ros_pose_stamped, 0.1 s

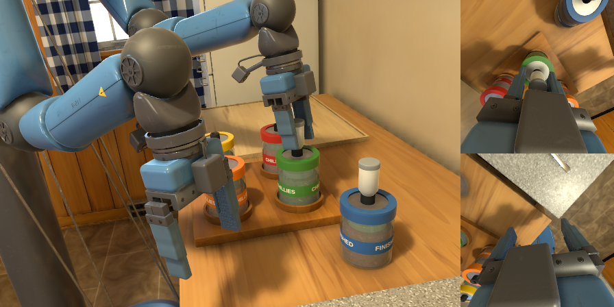R 370 -430 125, 11 -8 -99, -60 -80 0, 94. L 537 -182 152, 13 -12 -98, -66 -75 0, 45. Base. Camera 415 -825 410, -1 92 -39, 99 -4 -10
right_pose: {position: {x: 0.3704, y: -0.4305, z: 0.1252}, orientation: {x: 0.946, y: -0.315, z: 0.067, w: 0.022}}
right_gripper: {position: 0.0940}
left_pose: {position: {x: 0.5368, y: -0.1825, z: 0.1521}, orientation: {x: 0.932, y: -0.351, z: 0.084, w: 0.032}}
left_gripper: {position: 0.0453}
base: {forward: 0.0000, left: 0.0000, turn_left: 0.000}

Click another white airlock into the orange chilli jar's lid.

right_pose: {position: {x: 0.3704, y: -0.4304, z: 0.1249}, orientation: {x: 0.947, y: -0.315, z: 0.067, w: 0.022}}
left_pose: {position: {x: 0.5370, y: -0.1826, z: 0.1538}, orientation: {x: 0.932, y: -0.351, z: 0.083, w: 0.031}}
base: {forward: -0.0001, left: 0.0001, turn_left: 0.000}
